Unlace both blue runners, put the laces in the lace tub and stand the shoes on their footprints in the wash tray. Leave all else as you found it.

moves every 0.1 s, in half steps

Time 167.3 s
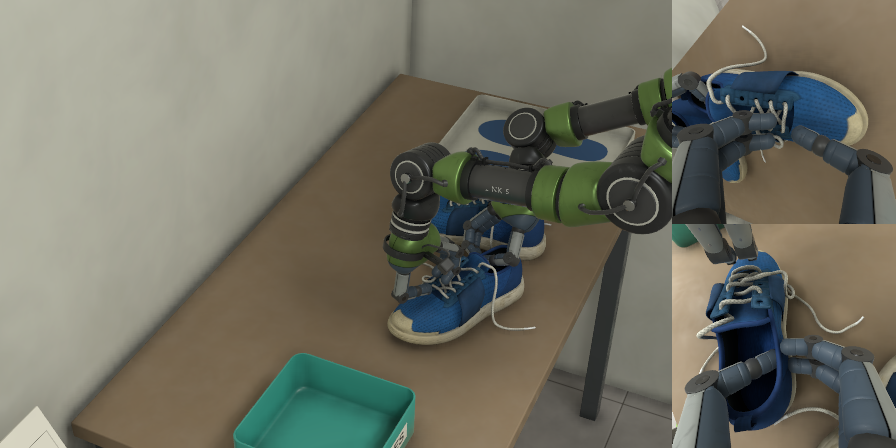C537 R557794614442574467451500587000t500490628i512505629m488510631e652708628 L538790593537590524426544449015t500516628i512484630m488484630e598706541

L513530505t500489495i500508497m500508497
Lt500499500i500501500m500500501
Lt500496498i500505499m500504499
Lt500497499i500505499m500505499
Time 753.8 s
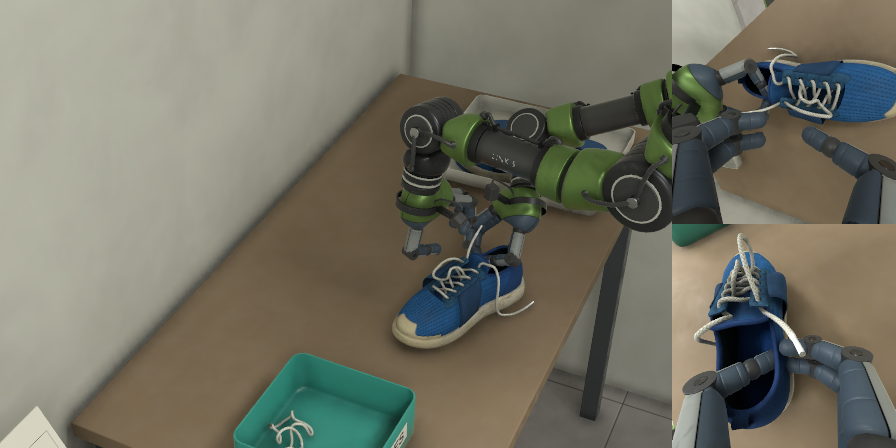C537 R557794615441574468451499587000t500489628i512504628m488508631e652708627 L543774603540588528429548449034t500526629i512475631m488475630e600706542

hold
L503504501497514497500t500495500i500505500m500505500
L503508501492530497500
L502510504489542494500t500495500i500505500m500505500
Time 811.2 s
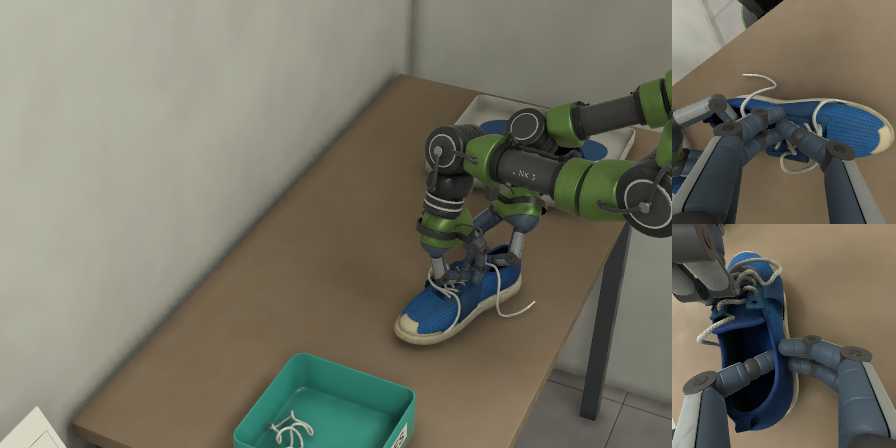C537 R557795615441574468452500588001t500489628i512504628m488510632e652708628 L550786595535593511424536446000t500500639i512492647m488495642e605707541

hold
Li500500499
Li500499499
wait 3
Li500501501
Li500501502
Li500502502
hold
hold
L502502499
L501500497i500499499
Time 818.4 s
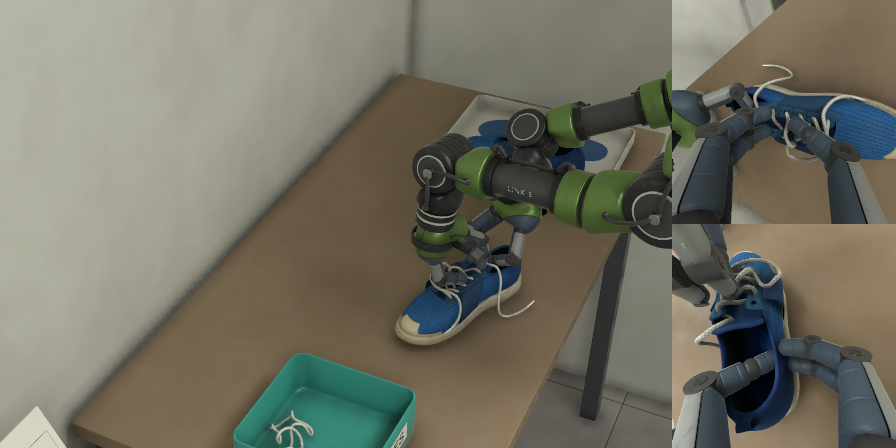C537 R557795615441574468452500588001t500489628i512504628m488510632e652708628 L550783597543584533433554449019t500515647i512479647m488479647e605708537

L512508508t500510497
L512508508t500509497
L512506508t500507499
L510504507t500503502
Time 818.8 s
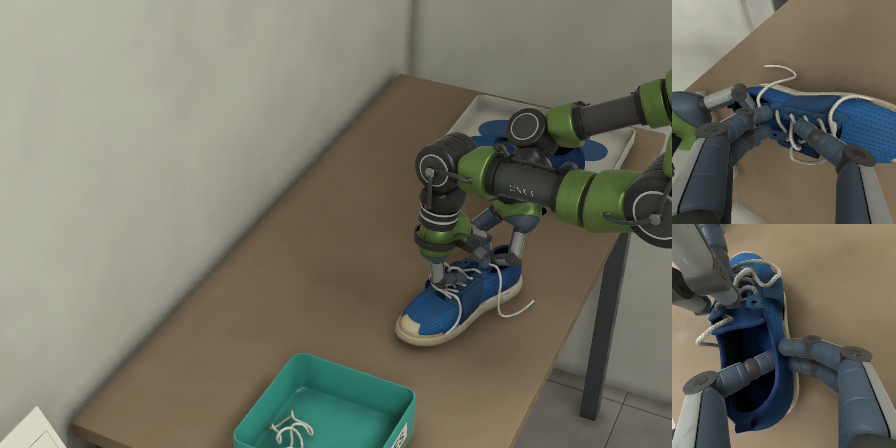C537 R557795615441574468452500588001t500489628i512504628m488510632e652708628 L551784598543584533433554449024t500520642i512479647m488479647e606708537

L510504507t500499505
L510504508
L513506509
hold
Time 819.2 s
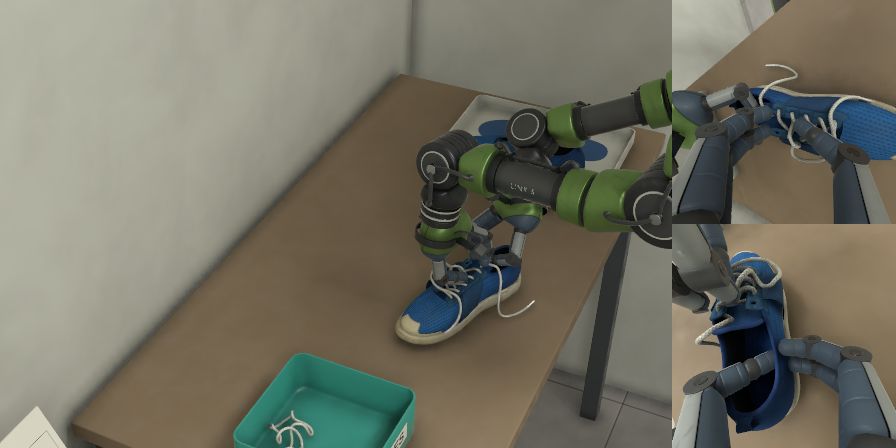C537 R558795615441574468452500588001t500489628i512504628m488511632e652708628 L551783598542585532433553449024t500520646i512479647m488479647e606708537

hold
hold
hold
hold
hold
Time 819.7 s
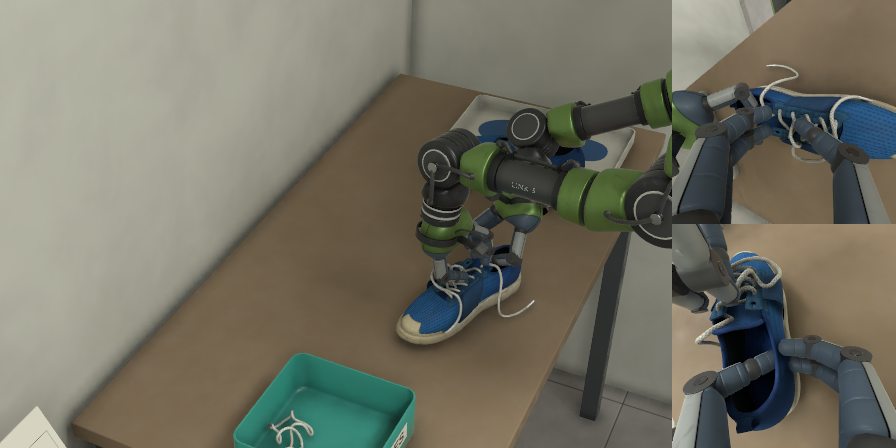C537 R558795616441574468452500588001t500489628i512504628m488511632e652708628 L552783598542585532432553448024t500520647i512479647m488479647e606708537

L505506502t500521500i500484494m500484494
L498502496t500525499i500489484m500489484
L489492490
L478482486500500500500i500501489m500500489
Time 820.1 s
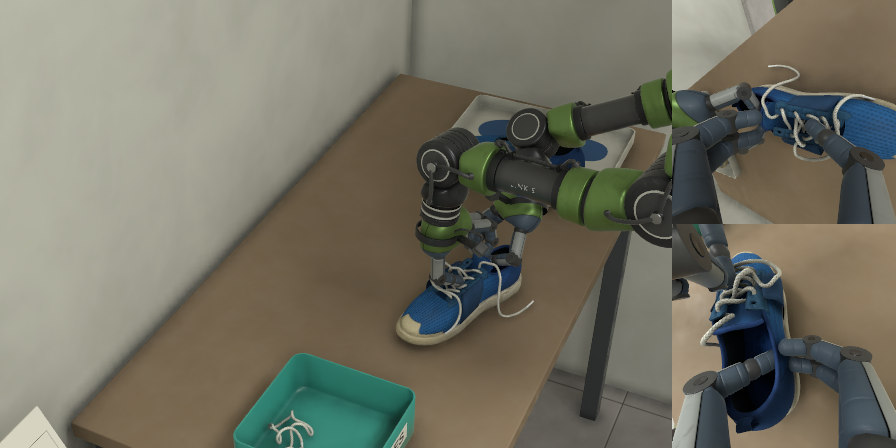C537 R558795616441574468452500588001t500489628i512504628m488511632e652708628 L551782598543584532433554449048t500535645i512469633m488470633e606708537

L463464486494500507500i500507496m500507496
L454452490491500513500i500510499m500510499
L464458494491500513500t500498499i500501499m500502499
Lt500486495i500504498m500504498
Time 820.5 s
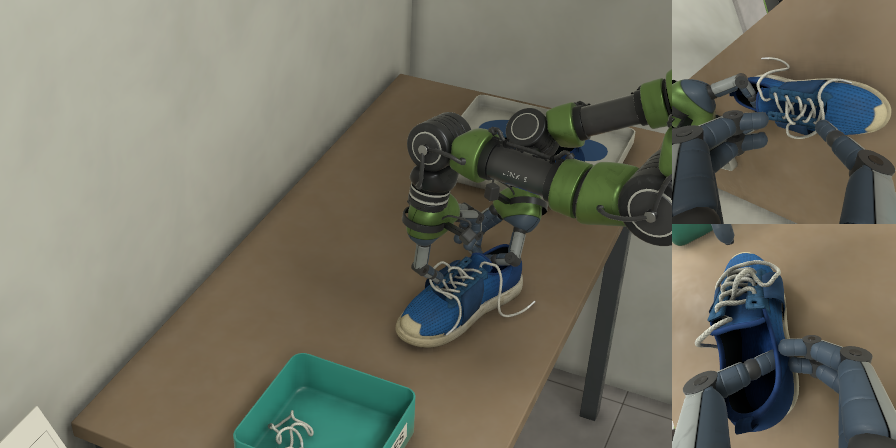C537 R557795616441574468452500588000t500490627i512504628m488510632e653708628 L545776597538588529430548447050t500544645i512477631m488477631e604708538

L494490501t500494490i500504500m500504500
Lt500492485i500504501m500504501
Lt500495488i500504501m500504501
Lt500492492
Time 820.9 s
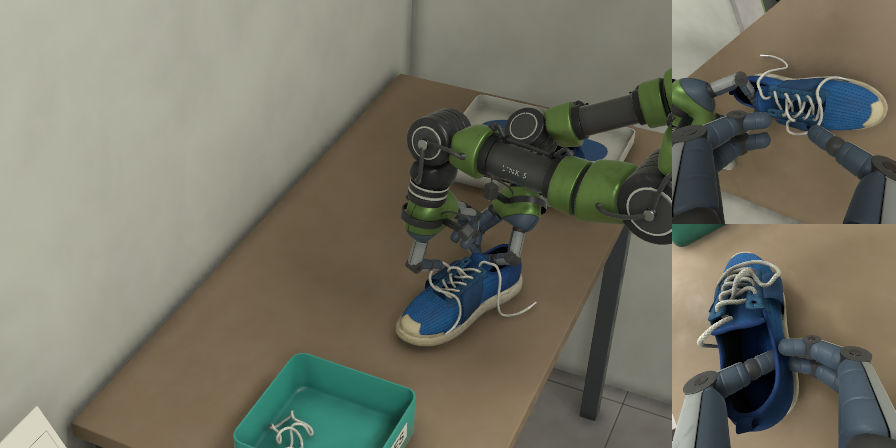C537 R557795615442574467452501588000t500489628i512504628m488510632e652708628 L544775597537588528430547446036t500533632i512479631m488480631e604708538

L501500497t500490497m500501500
Lt500494499
Lt500495500
Lt500495500
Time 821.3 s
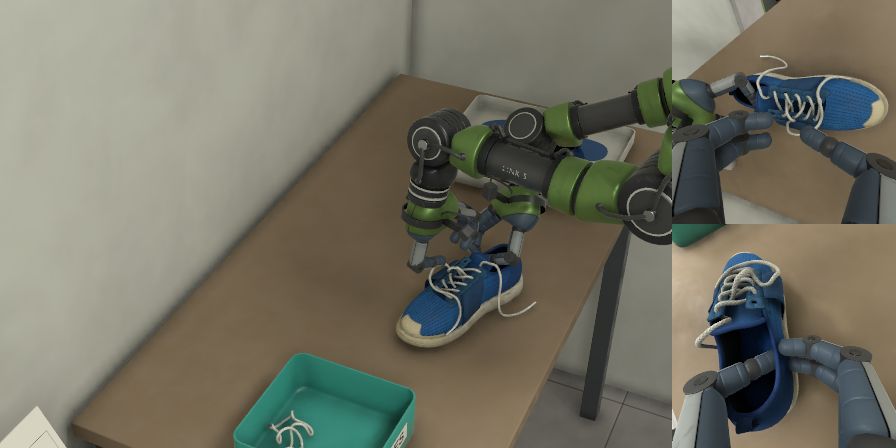C537 R557795615442575467452502588000t500489628i512504628m488510632e651708628 L544775597537588528430547446026t500524629i512481630m488481631e604708538

Lt500495498i500504499m500504499
Lt500499500i500501500m500502500
L496506500505508498500t500496500i500503500m500504500
L487516499513522494500
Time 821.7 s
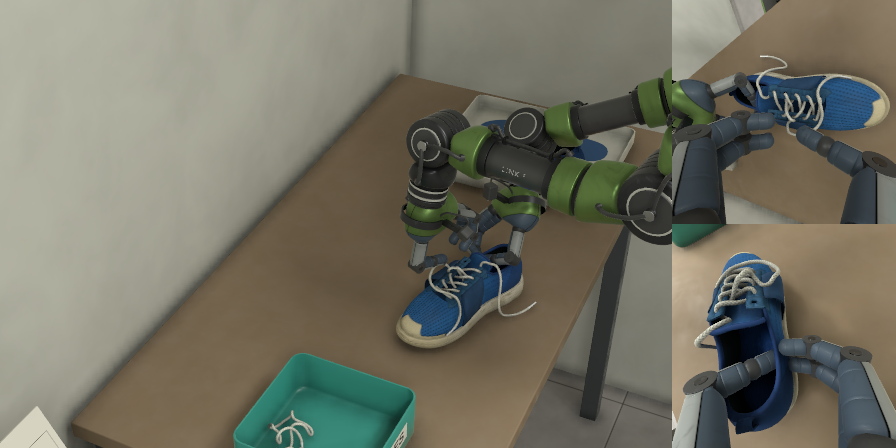C537 R557795615442575467452501588000t500489628i512504628m488510632e652708628 L544776597538588529429548448019t500520629i512483630m488484630e604708538

L478524501518532492500
L475526503522538490500t500498499i500502499m500502499
L473528503523540492500t500500501i500501500m500500501
L475528503525540491500t500498499i500502499m500502499
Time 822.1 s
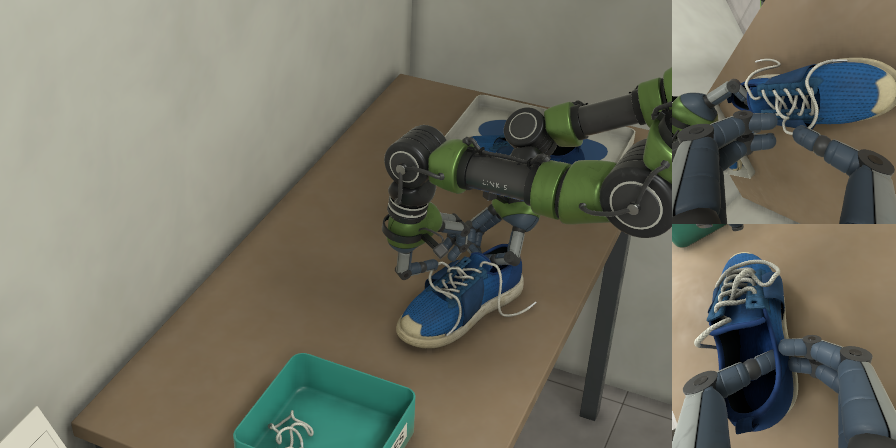C537 R557795615442575467452501588001t500489628i512504628m488510632e652708628 L541779597548583529424556467015t500517629i512485630m488485630e598706540

L475530503525540491500t500494497i500504498m500504498
L475528503524540489500t500499501i500500501m500499500
L475528503522540490500t500500501m500498501
L477528504522538490500
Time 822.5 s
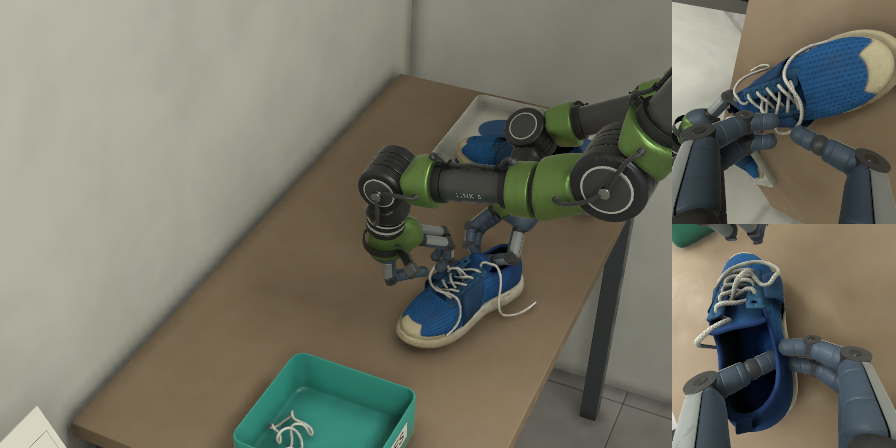C537 R557795615442574467452501588001t500489628i512504628m488510632e652708628 L537784598560575527423564495013t500515629i512486630m488486630e589702543

L486530504519532494500t500501501m500499501
L498530505514524496500
L512530508508514499500
L521530508
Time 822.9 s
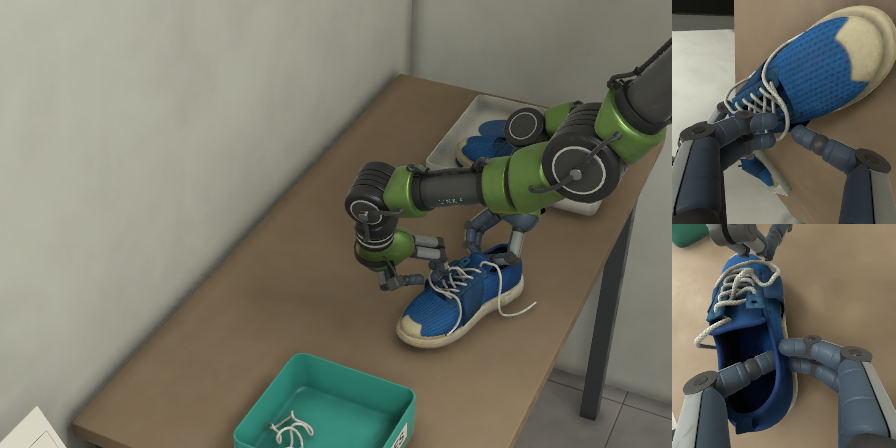C537 R557794615442574467452501588000t500489628i512504628m488510632e652708628 L537789599566571524425566510014t500516630i512486631m488485631e580697547

L521524508
L513514505
hold
hold
hold
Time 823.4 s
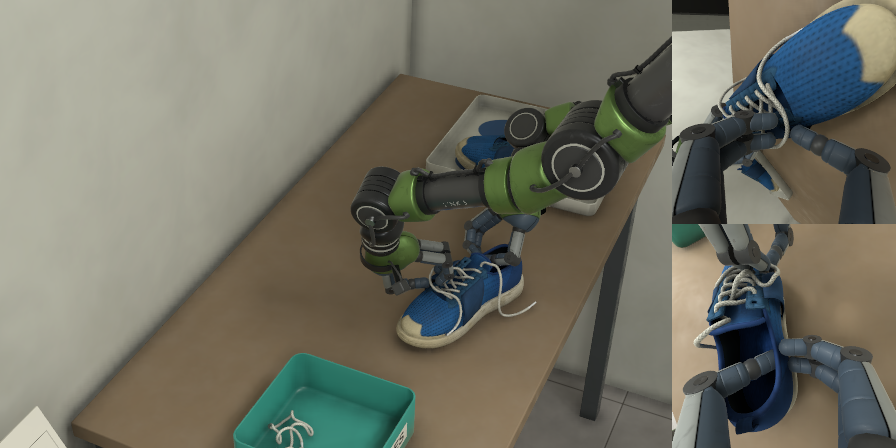C537 R557795615442574467452501588001t500489628i512504628m488510632e652708628 L538792600566571524425565510013t500515629i512486631m488485631e580697548

L502502499t500496501i500505500m500505500
L500504500
Lt500496501i500505500m500505500
Lt500495500i500505500m500505500
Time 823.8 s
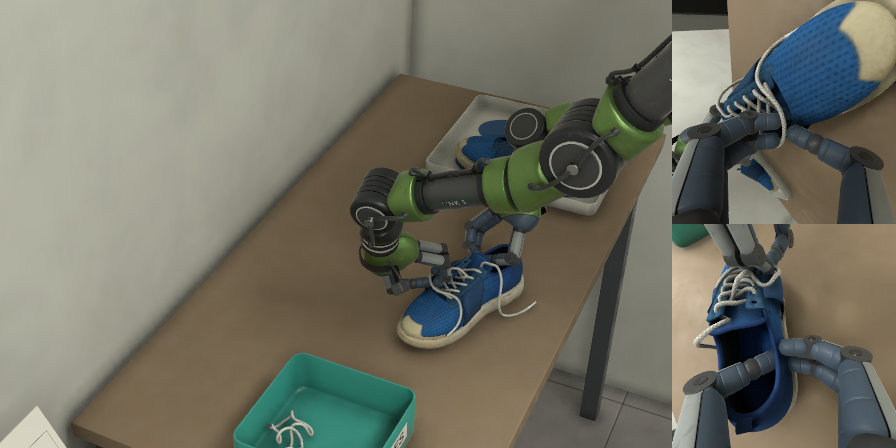C537 R557795615442574467452501588001t500489628i512504628m488510632e652708628 L538792600566571524425565510005t500511629i512490631m488489631e579696548

Lt500495500i500505500m500505500
Lt500495500i500506499m500505499
Lt500495500m500506499
L500500500t500495499i500501499m500506499
L498492505500492500500t500494499
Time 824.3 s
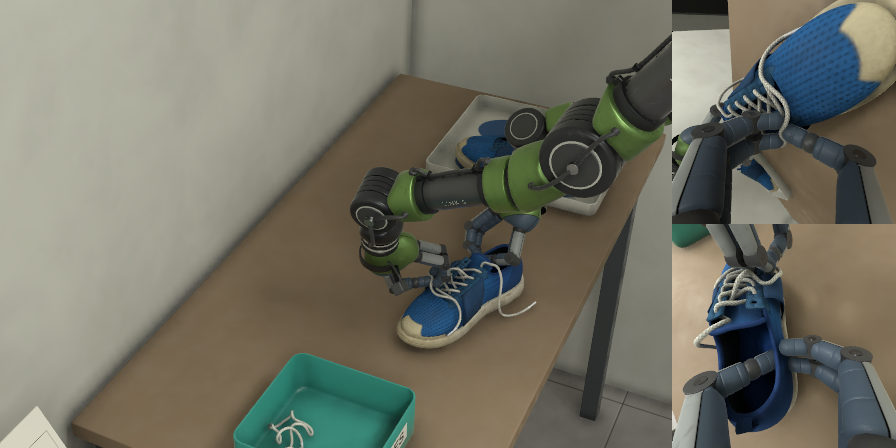C537 R557795615442574467452501588001t500489628i512504628m488510632e652708628 L538792600566571524425566510000t500507630i512491632m488493631e579696548

L494482511499482498500t500496497i500504498m500503498
L491476519499472498500t500490492i500510495m500508494
L490474526498466496500t500484487i500514492m500513491
L492480530496462495500t500487490i500511494m500511493
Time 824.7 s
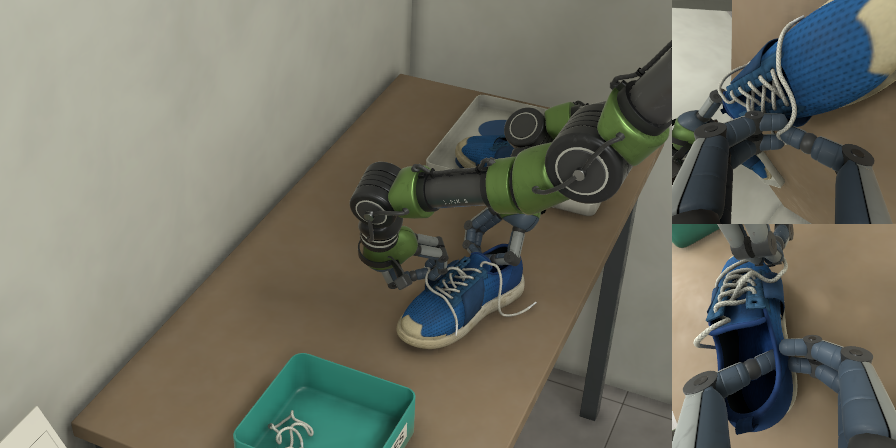C537 R557794615442574467452501588001t500489628i512504628m488510632e652708628 L537789602563571532425566501000t500504628i512495630m488494630e581698547

L494486531495458494500t500492495i500506497m500508496
L496490535493456494500t500495497i500504498m500506497
L499492536495454494500
L502496539494454492500
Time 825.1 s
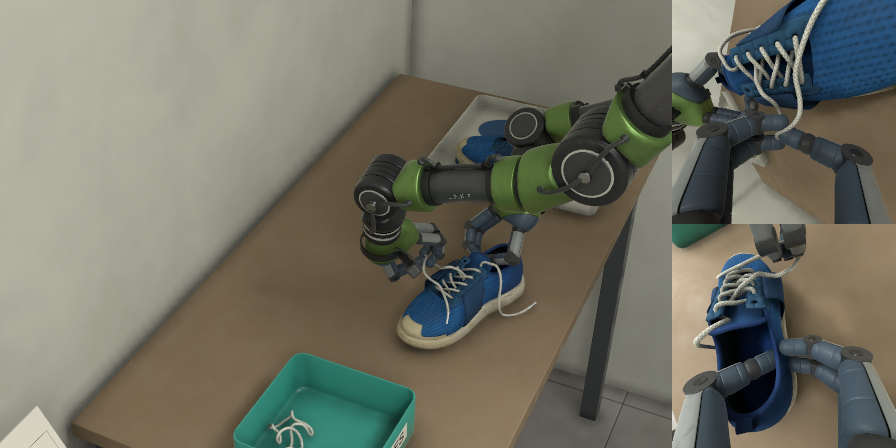C537 R557794615442574467452501588001t500489628i512504628m488510632e652708628 L536787608556570543429568481000t500503628i512496629m488496630e583699547

L506500537494454492500
L510502537494454492500
L512506536494454492500
L516510535496454491500
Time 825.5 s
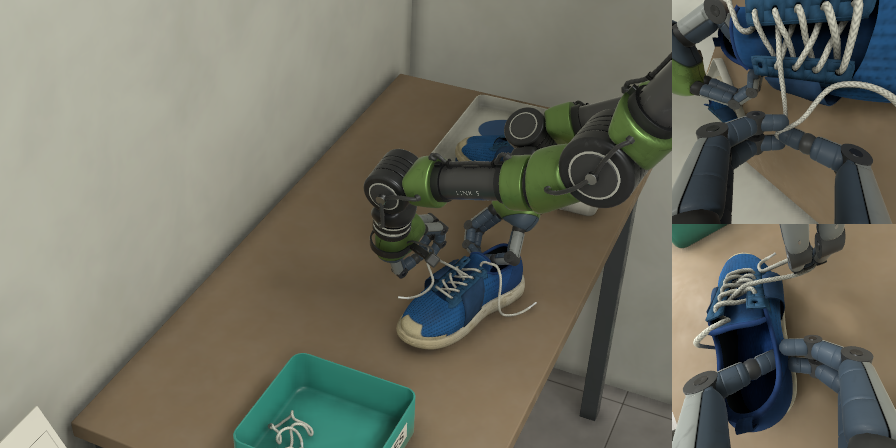C537 R557794615442574467452501588001t500489628i512505628m488510632e652708628 L537788614547569554440571462000t500503628i512496629m488495630e586700547

L515512533498454490500t500494496
L519518533498454490500t500492495i500506497m500508496
L520520530500456489500t500491494i500507496m500509495
L515514524499468492500t500489492i500508495m500510494
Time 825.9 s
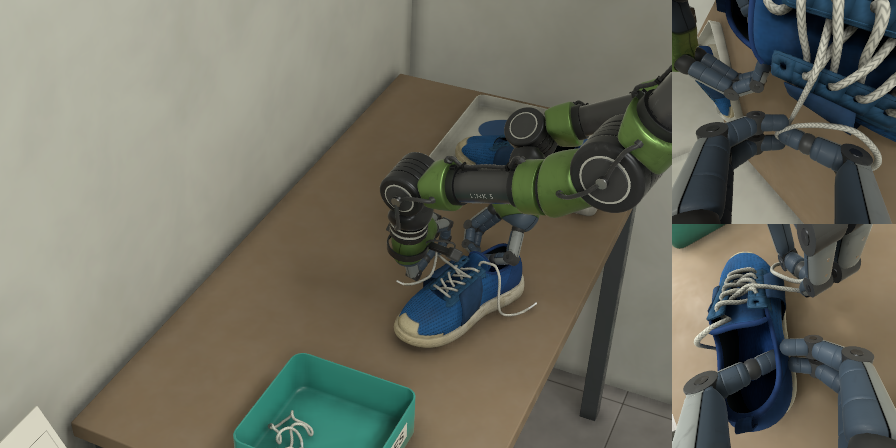C537 R557794615442575468453501588001t500490628i512505628m488510632e652708628 L540790618536568563456573447000t500503627i512496629m488496630e590702547

L508508518t500488491i500510494m500511493
Lt500487490m500512492
L502502510502496499500i500510494
Lm500512493
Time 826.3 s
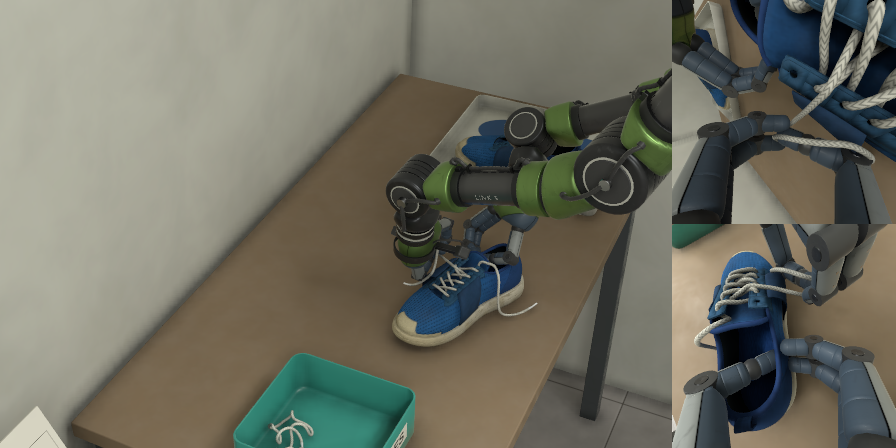C537 R557794616442575468453501588001t500490628i512505628m488510632e652708628 L540791619533568565461573443000t500502626i512497628m488496629e591702547

Lt500488492
hold
hold
hold
hold
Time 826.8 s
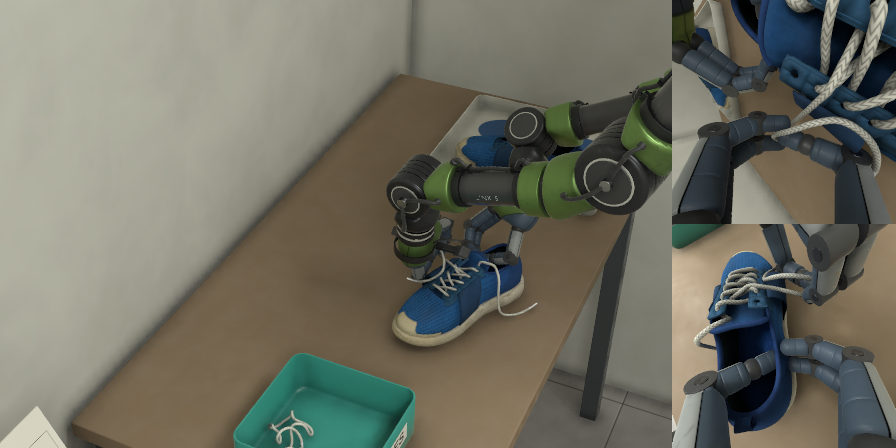C537 R557794616442575468453501588001t500490628i512505628m488510632e652708628 L540791619532568566462573443000t500502626i512497628m488496629e591702547

L504490505503498497500
L507480501503496492500
L509472496501494488500
L512470492501492487500
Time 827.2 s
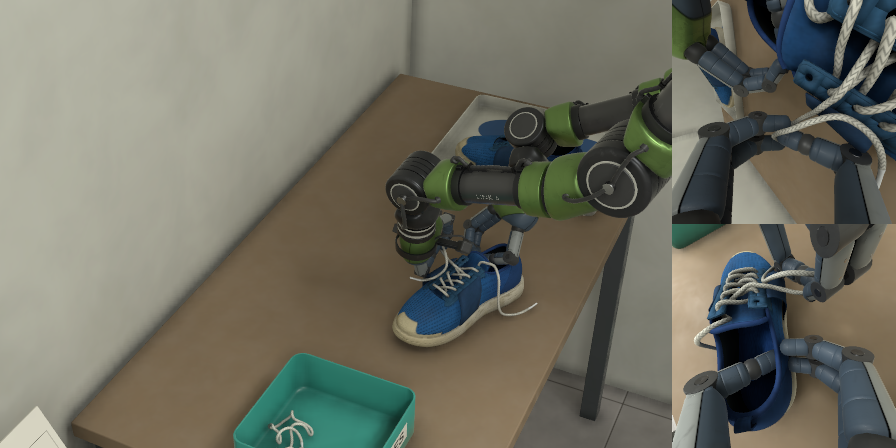C537 R557794616442575468453501588001t500490628i512505628m488510632e652708628 L541788620533566567466575443000t500501626i512498628m488496629e592703546

L515476493502490484500
L520488500501490482500t500489493i500508496m500511494
L518502505501492482500t500493496i500505498m500509496
L514514507500494485500t500496498i500502499m500506497
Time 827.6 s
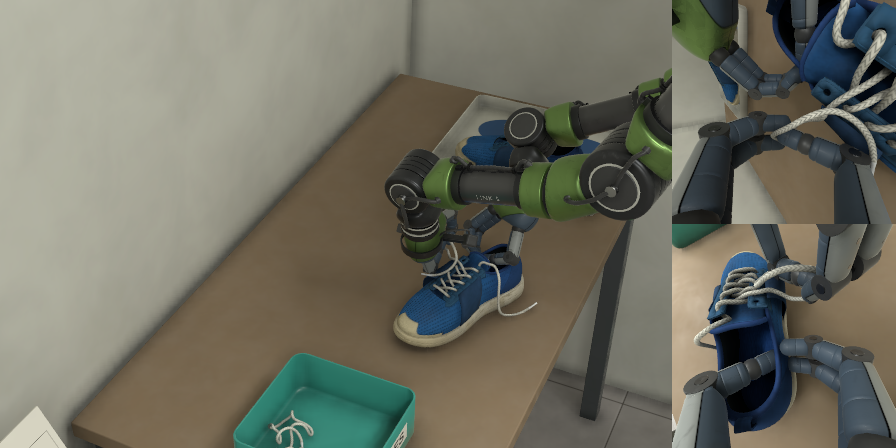C537 R557794615442575468453501588001t500490628i512505628m488510632e652708628 L543786619535563569475577442000t500501627i512497629m488496630e593703545

L508526507t500495497i500503498m500507497
L504534505t500493495i500505497m500508495
L503530503t500491494i500507496m500510495
Lt500490493i500508495m500511494
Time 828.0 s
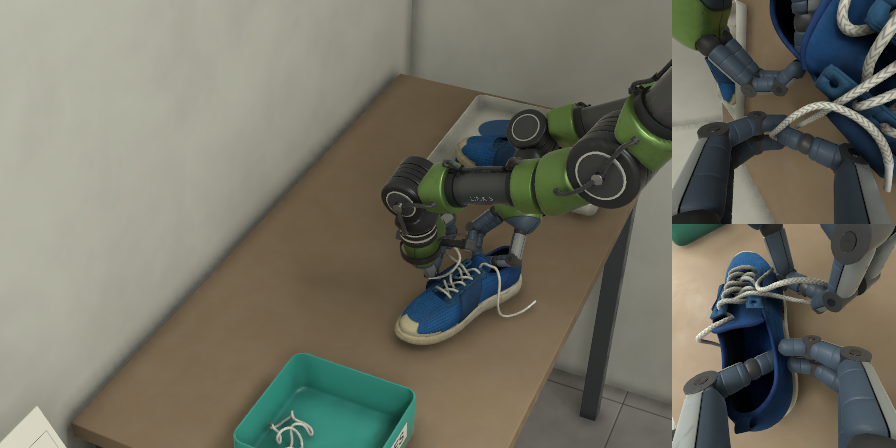C537 R558795615441574468452500588000t500490628i512504628m488509632e653708627 L544790621537562569478578441000t500501627i512497629m488495630e589701548

Lt500489491i500509494m500512492
Lt500488490i500510493m500514491
hold
Li500510494m500514492
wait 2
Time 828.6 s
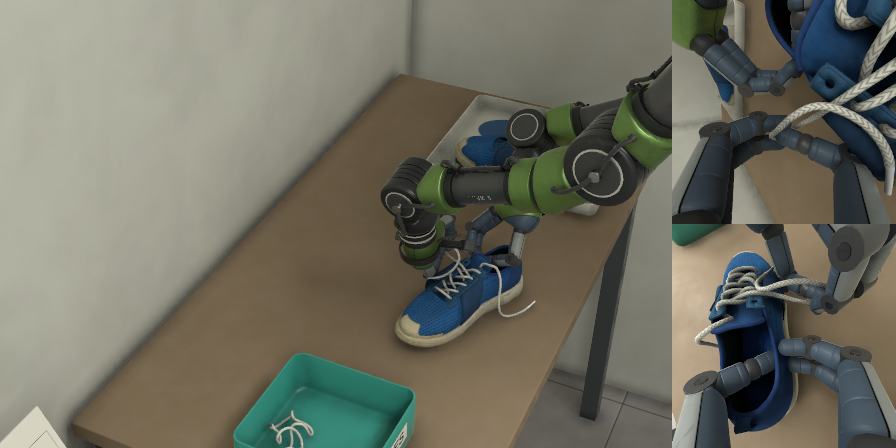C537 R557795615442574467452501588000t500490628i512504628m488509632e652708628 L544791621537563568478578441000t500500626i512498628m488496630e588700549

Lt500489492i500508495m500512493
Lt500499497i500500498m500504496
Lt500513502i500488501m500491500
Lt500519503i500482502m500489500
Lt500520504m500486500
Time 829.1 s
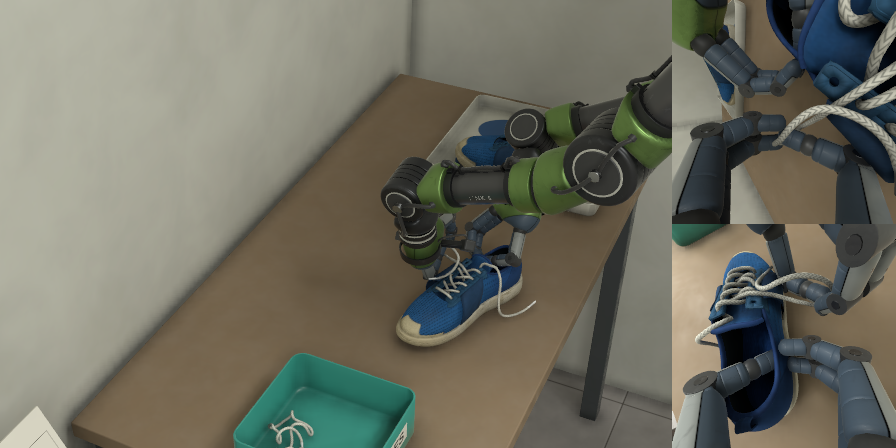C537 R557795615442574467451501587000t500489628i512504628m488510632e652708628 L544791621537562569478578441000t500507626i512490629m488491630e588700549

Lt500521504i500489502m500486501
Lt500517502m500491501
Lt500514501i500498500m500496501
hold
